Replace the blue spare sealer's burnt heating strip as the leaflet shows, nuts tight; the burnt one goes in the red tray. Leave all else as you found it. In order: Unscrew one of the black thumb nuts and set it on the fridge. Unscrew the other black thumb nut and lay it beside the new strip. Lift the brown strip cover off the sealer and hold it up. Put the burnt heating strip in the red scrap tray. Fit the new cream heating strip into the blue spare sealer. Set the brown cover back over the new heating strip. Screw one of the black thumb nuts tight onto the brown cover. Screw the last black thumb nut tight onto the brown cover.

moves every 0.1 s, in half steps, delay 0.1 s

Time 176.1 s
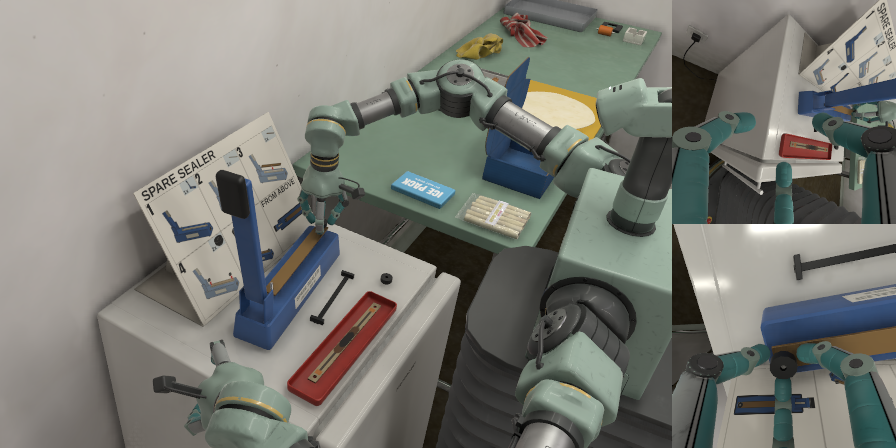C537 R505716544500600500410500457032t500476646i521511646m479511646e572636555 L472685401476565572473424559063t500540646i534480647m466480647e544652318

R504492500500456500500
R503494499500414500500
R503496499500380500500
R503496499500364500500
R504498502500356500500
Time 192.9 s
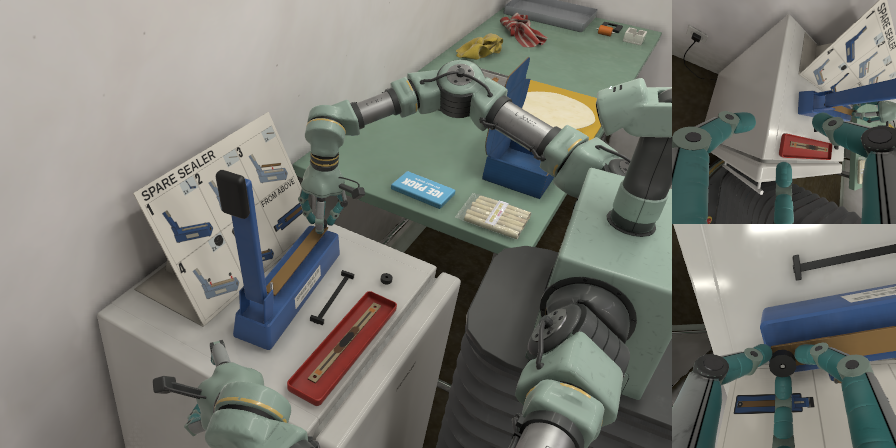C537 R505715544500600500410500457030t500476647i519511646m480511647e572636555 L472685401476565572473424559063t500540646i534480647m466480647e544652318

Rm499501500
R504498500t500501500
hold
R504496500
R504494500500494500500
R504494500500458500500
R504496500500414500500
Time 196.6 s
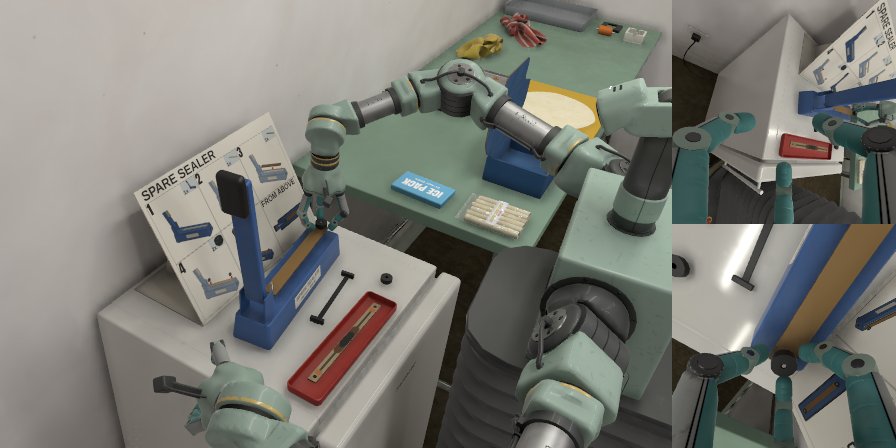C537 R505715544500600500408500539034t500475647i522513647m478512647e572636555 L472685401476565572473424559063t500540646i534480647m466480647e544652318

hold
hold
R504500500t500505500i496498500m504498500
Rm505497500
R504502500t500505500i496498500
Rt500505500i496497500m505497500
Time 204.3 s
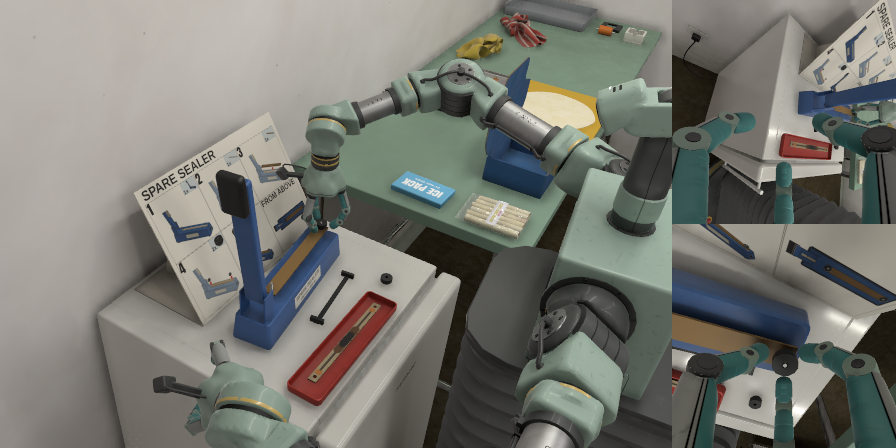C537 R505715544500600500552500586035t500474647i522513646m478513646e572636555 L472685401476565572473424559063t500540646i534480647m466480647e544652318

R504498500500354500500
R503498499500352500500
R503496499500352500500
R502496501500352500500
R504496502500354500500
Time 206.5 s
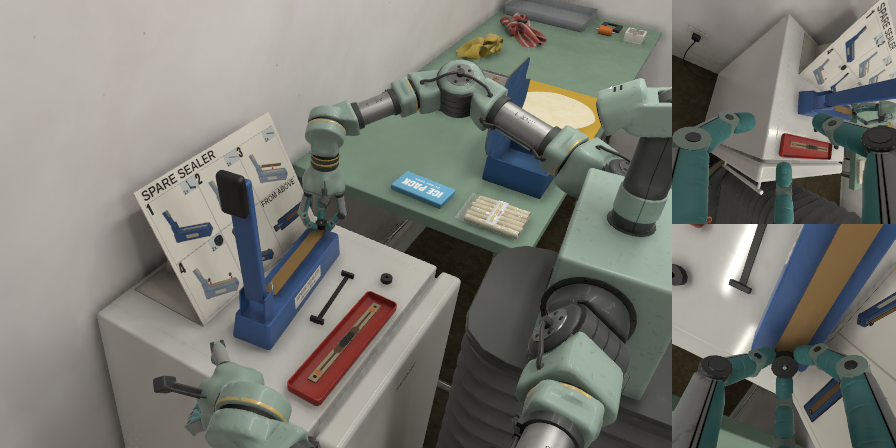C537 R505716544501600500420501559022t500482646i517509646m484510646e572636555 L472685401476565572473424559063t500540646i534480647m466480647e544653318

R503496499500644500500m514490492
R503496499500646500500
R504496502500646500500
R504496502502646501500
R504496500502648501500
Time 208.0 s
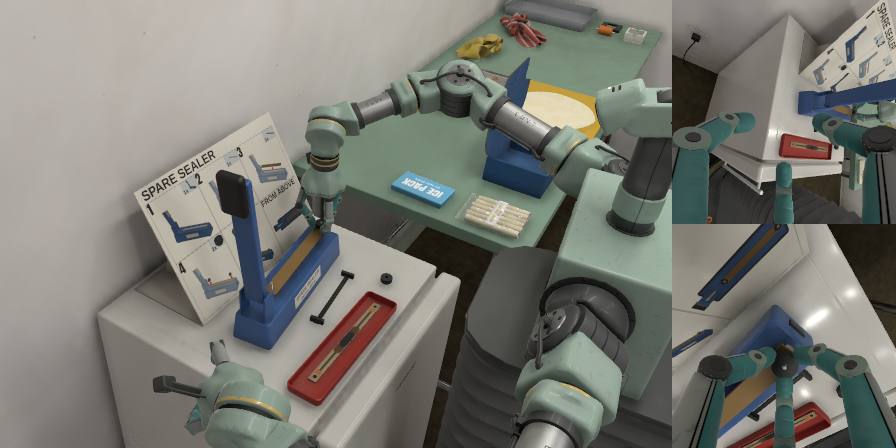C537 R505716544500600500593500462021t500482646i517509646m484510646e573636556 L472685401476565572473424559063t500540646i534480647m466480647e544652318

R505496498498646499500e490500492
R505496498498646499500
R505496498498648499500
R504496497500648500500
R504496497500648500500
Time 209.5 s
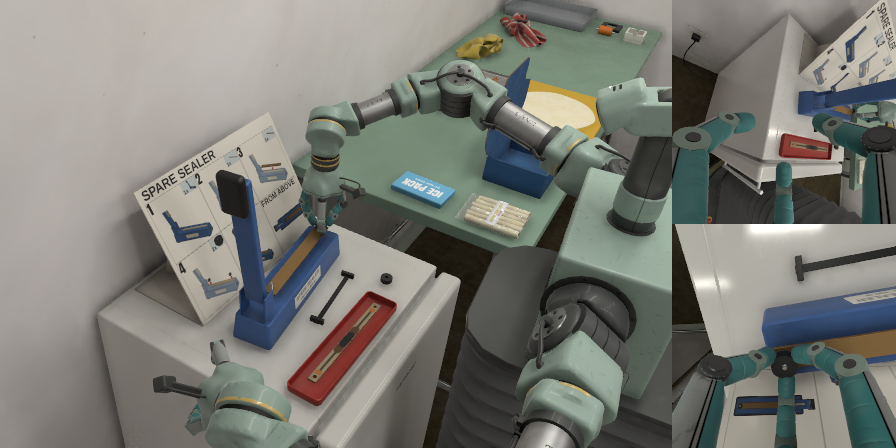C537 R505716544500600500410500456021t500482646i517507646m485512646e572636556 L472685401476565572473424559063t500540646i534480647m466480647e544652317

Rt500510496i486499495m509491495
Rt500503499i495500499m503496499
Rt500499500i501500500m499500500
Rt500498500i502501500m498501500
R503496499t500497499i503502499m497501499
Rt500497500i503503500m496501500
Rt500495499i502503500m495501500
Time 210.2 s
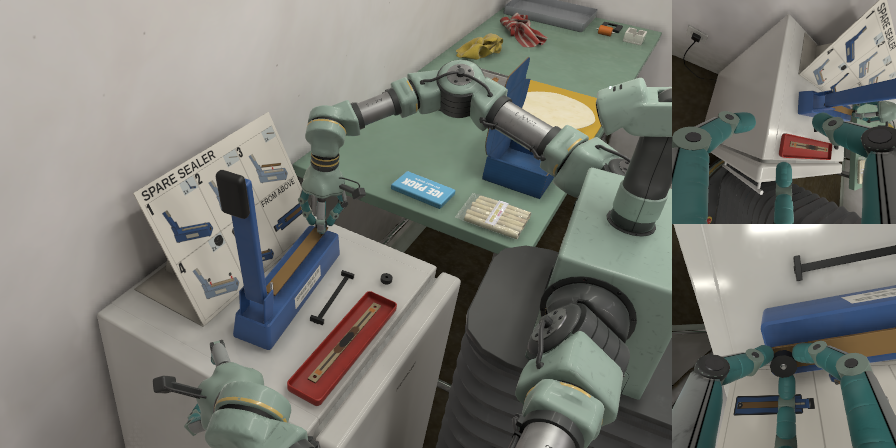C537 R505716544500600500410500456026t500479647i519508646m483513646e572636556 L472685401476565572473424559063t500540646i534480647m466480647e544652318

Ri501503501m497500501
Rt500498500i501503501m498499501
hold
R504496500500494500500m499499500
R504496500500456500500
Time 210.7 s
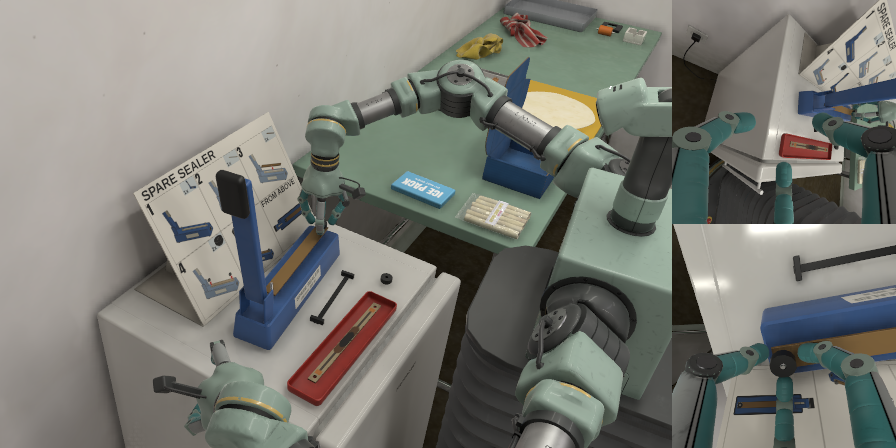C537 R505715544500600500410500456034t500475647i522512647m479513647e572636556 L472685401476565572473424559063t500540646i534480647m466480647e544652318

R504494500500410500500
R504496502500374500500
R502496501500356500500
R502498501499350502500
R503498499499346502500
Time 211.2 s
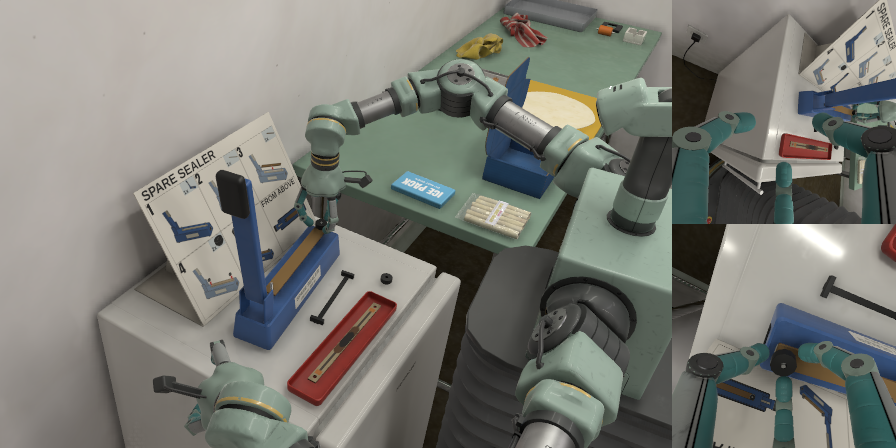C537 R505715544500600500463500407034t500475647i522512647m478513647e572636555 L472685401476565572473424559063t500540646i534480647m466480647e544652318

R504498500499346502500
R504498500500346500500
R504498500500346500500
R502498501500346500500
R502498501500346500500
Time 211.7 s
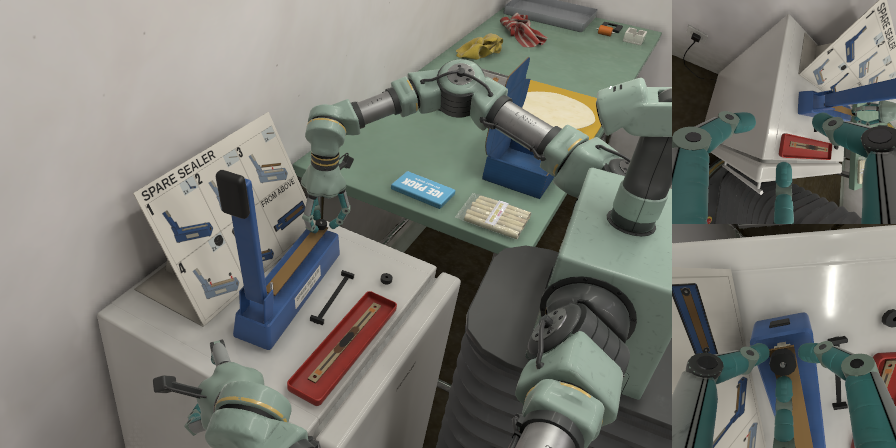C537 R505715544500600500560499420034t500475647i522512647m478513647e572636556 L472685401476565572473424559063t500540646i534480647m466480647e544652318

R504498502499352502500
R504498500499390502500
hold
hold
hold
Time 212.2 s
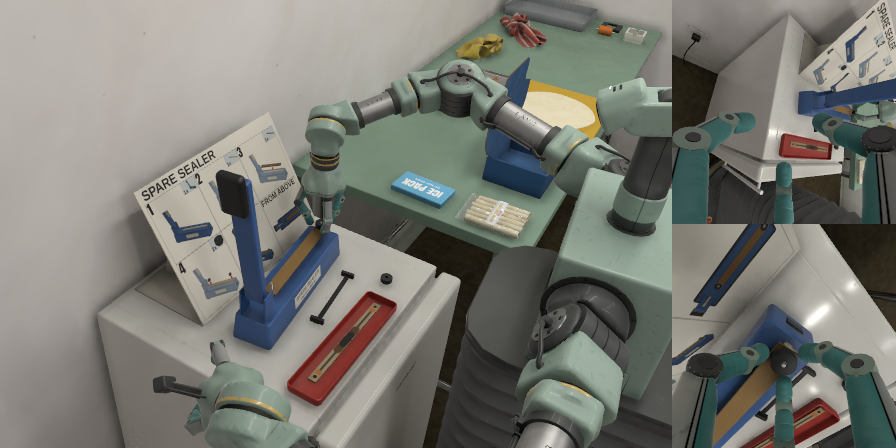C537 R505715544500600499597500475034t500475647i522512647m478513647e572636556 L472685401476565572473424559063t500540646i534480647m466480647e544652318

hold
hold
R504500502t500504500i496498500m504498500
R504502502502498501500t500505500
Rt500505500i495498500m505497500
Rt500505500i495497500m505497500
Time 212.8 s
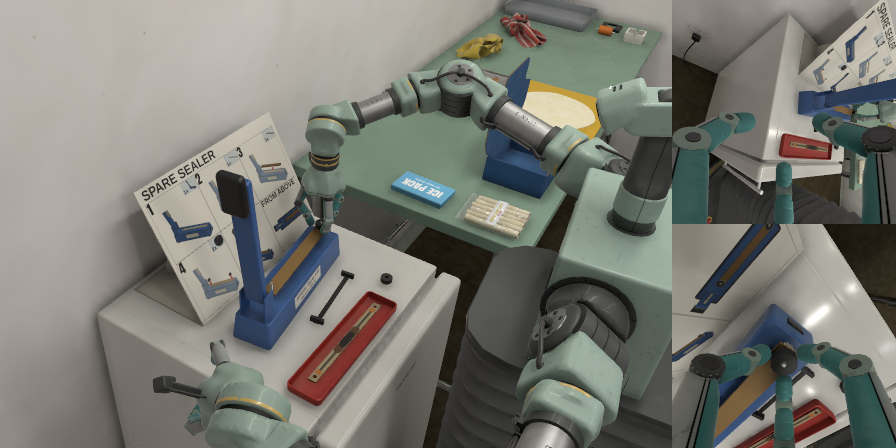C537 R505715544500600499597500476029t500478647i519511647m480511647e572636556 L472685401476565572473424559063t500540646i534480647m466480647e544652318

R504498502500500500500t500501500i495497500m505497500
R502498501500506500500t500501499i498499499m502499499
R502498501500536500500t500506497i492495496m507496496
R502500501500572500500t500512495i487492492m513492492
R504498502500602500500t500514494i483490490m517490490
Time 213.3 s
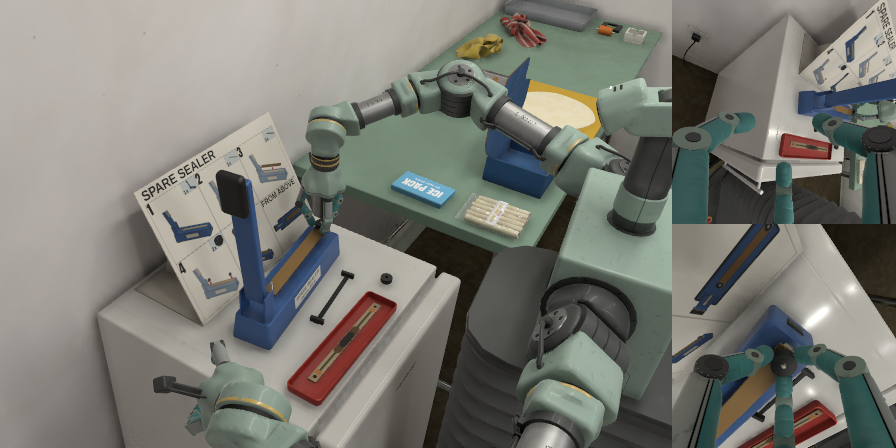C537 R505716544500600500595500468022t500480646i517509647m484510647e572636556 L472685401476565572473424559063t500540646i534480647m466480647e544652318

R504498502500616500500m515490491e495498493
R504496502500620500500i482494491m513488492
R504496500500622500500i481497491m511485492
R504496500500624500500i480500492m509482492
R503496499500618500500i481503493m508479492
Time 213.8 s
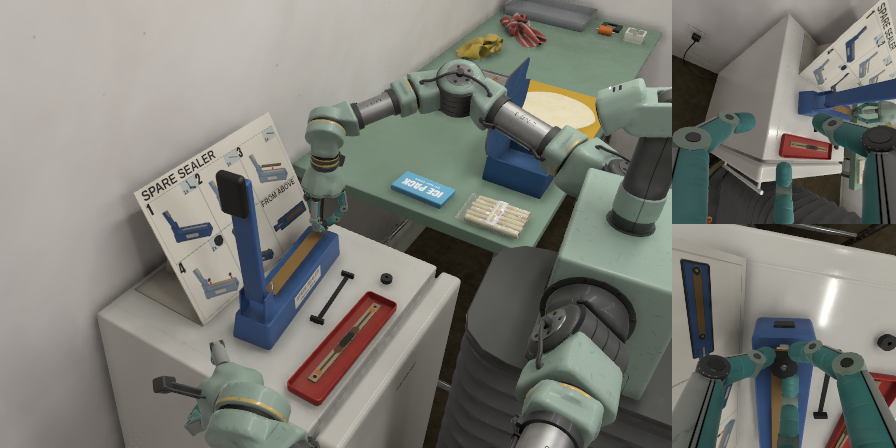C537 R505716544500600500548500412020t500482646i517502645m489515645e572636555 L472685401476565572473424559063t500540646i534480647m466480647e544652318

R503496499500588500500i480505493m507478492
Ri480506493m506476491
Ri480507493
R500496500
Rt501513494i485502494
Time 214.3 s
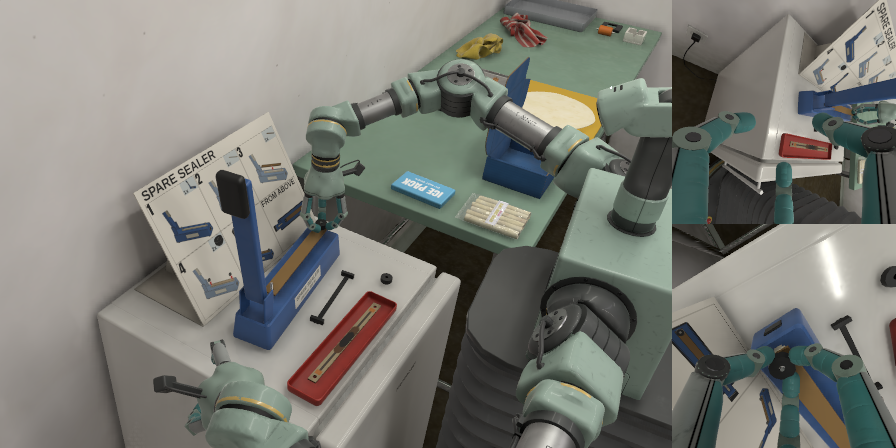C537 R506716544501600500504500400020t500481646i514507645m489515646e572636555 L472685401476565572473424559063t500540646i534480647m466480647e544653318

hold
Rt500510496i489501496m508484494
Rt500504499i496500499m502495499
Rt500499500i500501500m499500500
Rt500498500i501501500m497500500
Rt500497500i501502500m496500500
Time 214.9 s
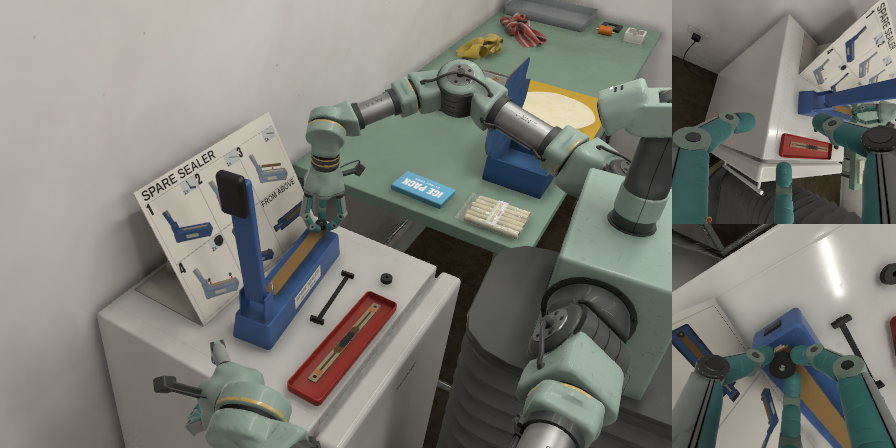C537 R505716544501600500503500400024t500479647i517508646m488517646e572636555 L472685401476565572473424559063t500540646i534480647m466480647e544653318

Rt500496500i502503499m495501500
Rt500492500i508507500m489501501
Ri509508500m490500501
Rm492499501
Ri503502500m496498500
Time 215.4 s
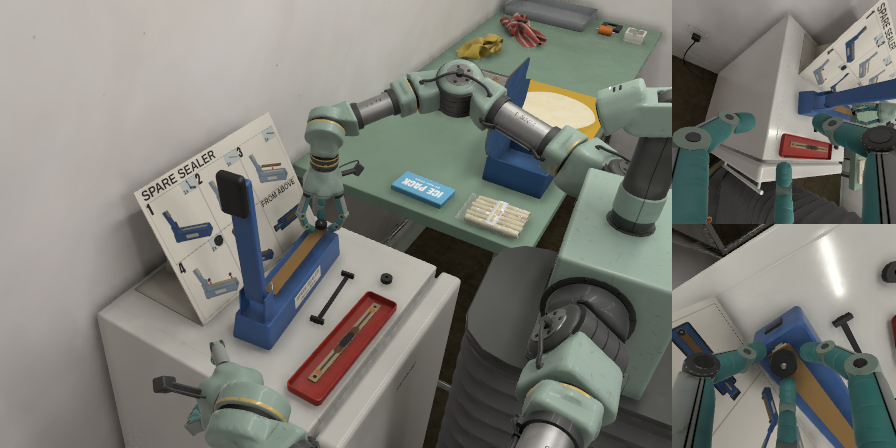C537 R505716544500600500503500400041t500471647i525514646m478517647e572636555 L472685401476565572473424559063t500540646i534480647m466480647e544653318

R504496502
R504486502m498499500
R504472500
R508454498500488500500
R516442493500470500500
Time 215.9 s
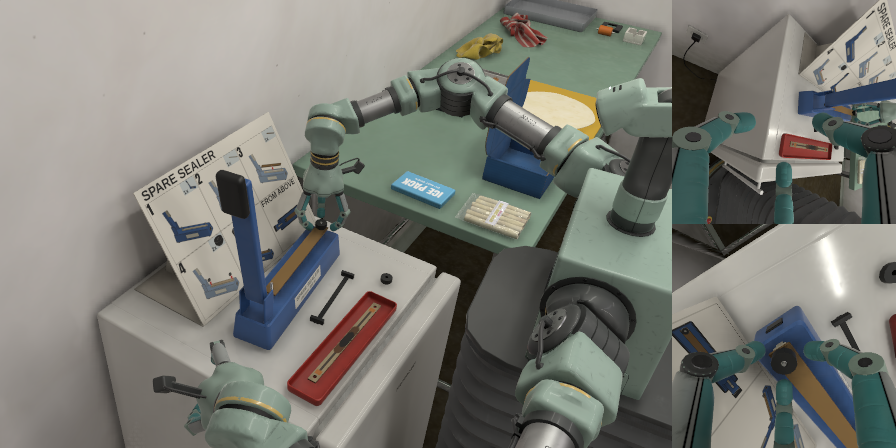C537 R505714544500600500503500400044t500470647i526516646m474515647e572635555 L472685401476565572473424559063t500540646i534480647m466480647e544653318

R529446489499434502500
R542460482500402500500
R551476478500376500500
R556488474500366500500
R556496474500362500500
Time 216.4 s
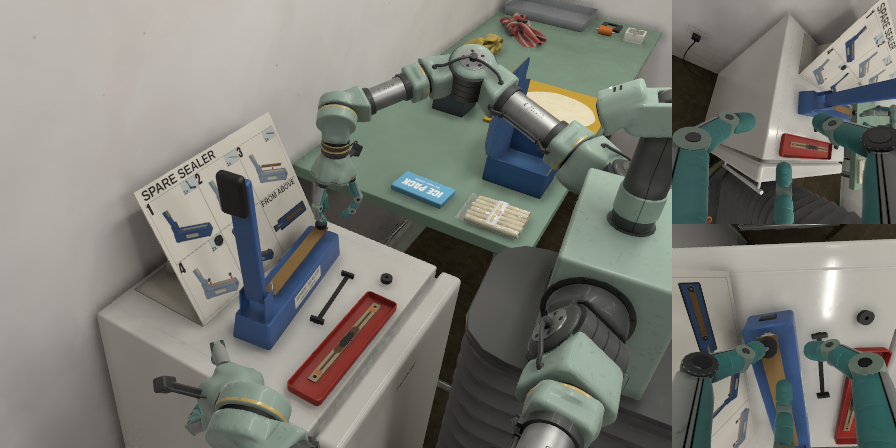C537 R512706540500600500560500420044t500470647i526515646m474515647e578628558 L472685401476565572473424559063t500540646i534480647m466480647e544653318

R557502472500360500500
R556504474500360500500
R558504473500360500500
R558504473498360499500
R557504474498360499500
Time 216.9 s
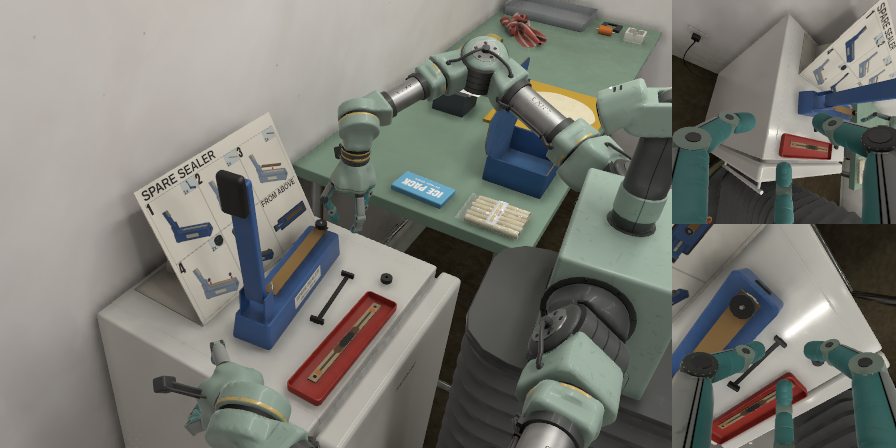C537 R521707535500600500600500491044t500470647i526515646m474515647e583626562 L472685401476565572473424559063t500540646i534480647m466480647e544653318

R557504474500360500500
R557506474500360500500e518486508
R558508473500360500500
R558512473500360500500
R558522473500360500500
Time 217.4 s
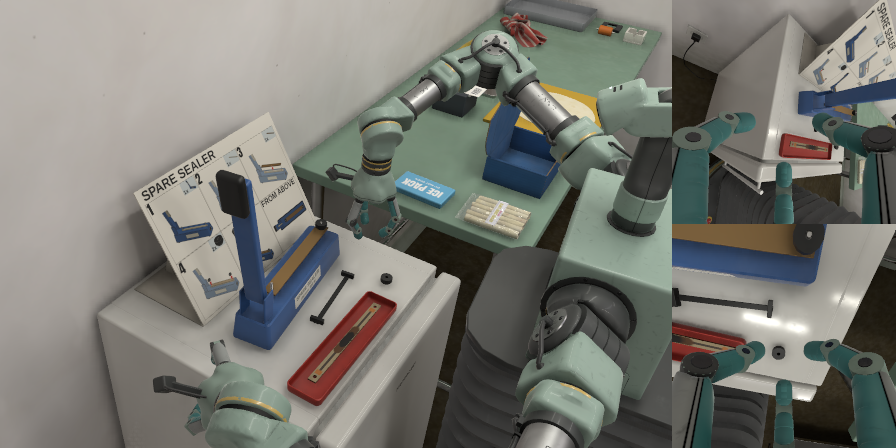C537 R533708529500600500559500581044t500470647i526515646m474515647e588623565 L472685401476565572473424559063t500540646i534480647m466480647e544653318

R558534473500364500500
R552558476498388499500
R546578479499418497500
R533584486499452497500
R521574491500476500500
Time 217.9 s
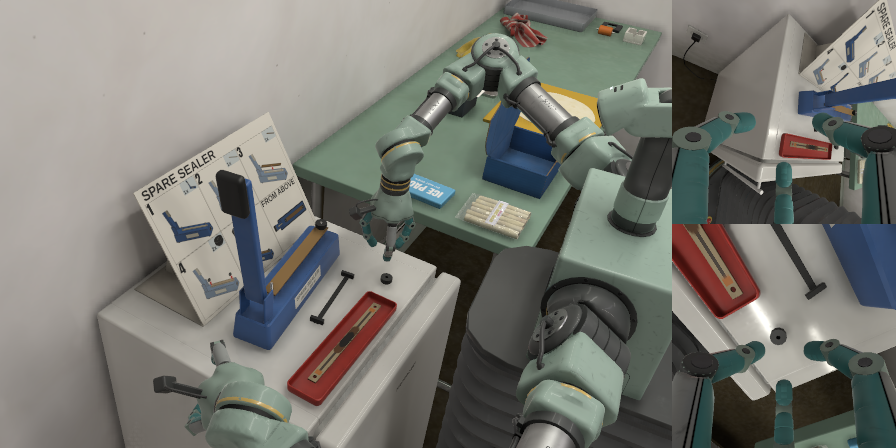C537 R541718525500600500496500600044t500470647i526515646m474515647e589626566 L472685401476565572473424559063t500540646i534480647m466480647e544653318

R512550495
hold
hold
hold
hold
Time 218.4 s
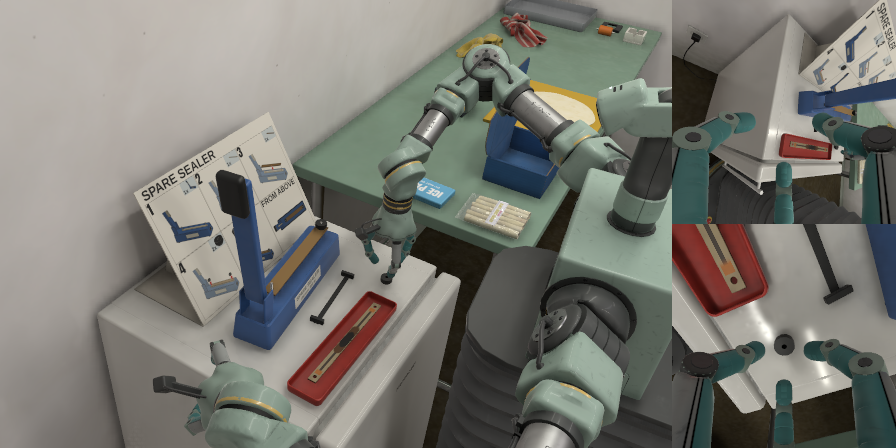C537 R543726524500600500489500599044t500470647i526515646m474515647e587632567 L472685401476565572473424559063t500540646i534480647m466480647e544653318

hold
R503516504493502501500
R503534504487502502500
R503548504485500503500
R503548504
R504542502
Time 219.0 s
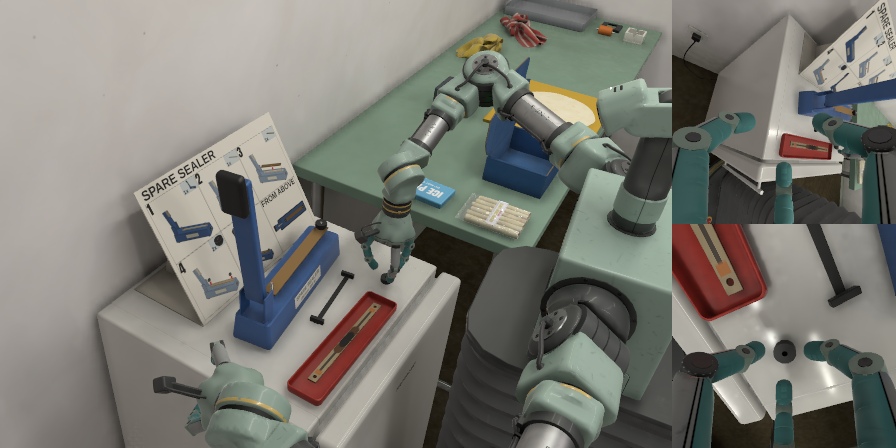C537 R543732524499600494489506599044t500470647i526515646m474515647e589638569 L472685401476565572473424559063t500540646i534480647m466480647e544653318

R502532501
R503520499
hold
hold
hold
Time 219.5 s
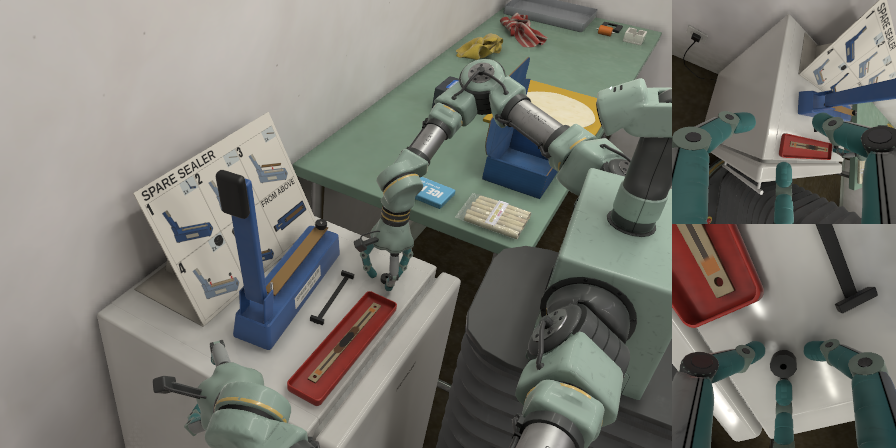C537 R543736524499600493489507599044t500470647i526515646m474515646e588641570 L472685401476565572473424559063t500540646i534480647m466480647e544653318

Rt500506500i497498501m504497500
R502502501
Rt500506500i496498500m504498500
Rt500506500i495497500m504498500
Rt500506500i495497500m504498501
Rt500506500i495497500
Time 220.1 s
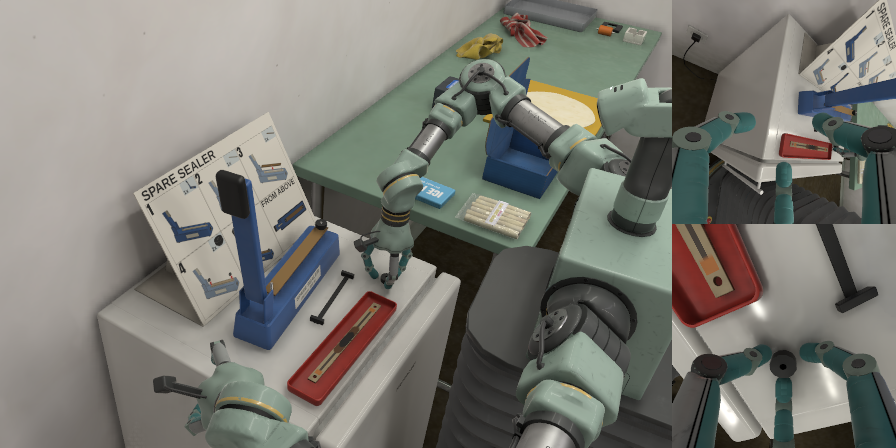C537 R543736524499600493489507599029t500480647i521512647m479512646e588641569 L472685401476565572473424559063t500540646i534480647m466480647e544653318

Rt500506500i495497500m504498500
Rt500506500i495497500m505497500
Rt500501499i498499499m501499499
Rt500504497i495497497m505497497
Rt500506496i492495495m508496496
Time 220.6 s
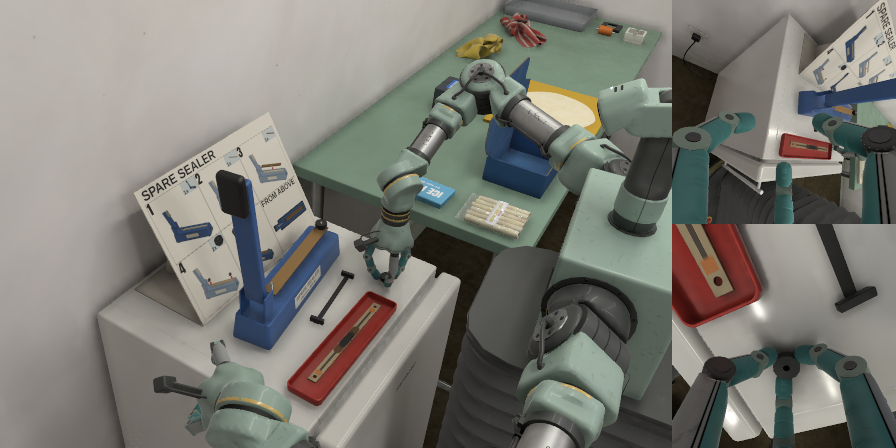C537 R543736524499600493489507599023t500483647i518511647m481511647e588641569 L472685401476565572473424559063t500540646i534480647m466480647e544653318

R504500500i493495496
R504496500i494496497
R504490500t500505498m507496498
R502482501i493496497m506496498
R502474501
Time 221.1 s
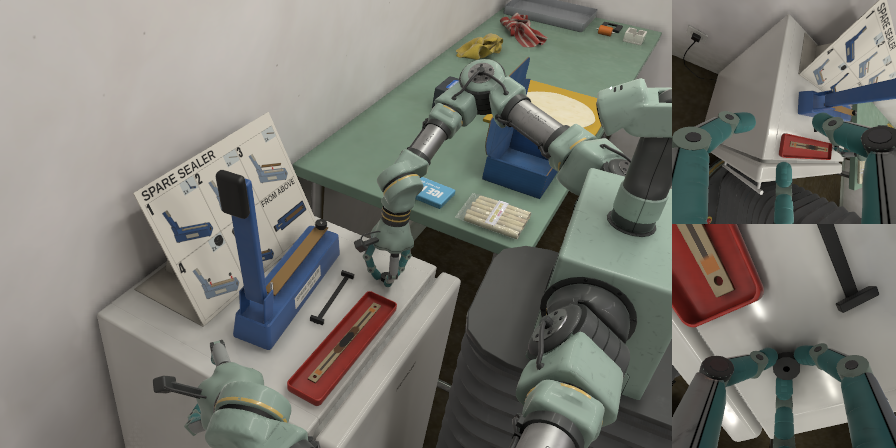C537 R543736524499600493489507599022t500484646i517510646m482511646e588640570 L472685401476565572473424559063t500540646i534480647m466480647e544653318

R502466501
R503464499
R503470499
hold
hold
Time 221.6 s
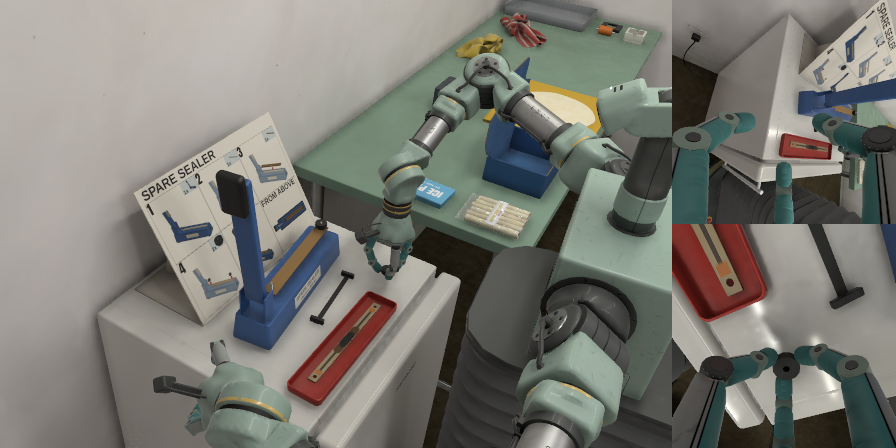C537 R543730524499600493489507599022t500484646i517510646m482510646e589637570 L472685401476565572473424559063t500540646i534480647m466480647e544653318

hold
hold
R503466499507502499500e492468486
R502432496513504498500
R497394489514506499500
R493376476511508497500
